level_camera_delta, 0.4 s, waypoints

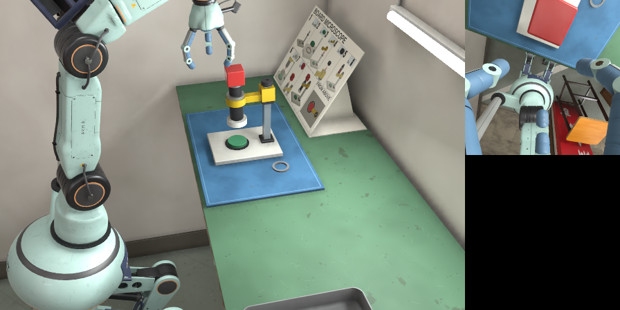R -78 539 1198, 1 100 2, 4 2 -100, 86, tips 0 -51 146, 45 25 146, -44 25 147. Base. Camera 852, -2 58 82, 100 3 0

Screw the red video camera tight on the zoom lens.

R492498496500499500501t500500500i501501500m499501500 B500500500
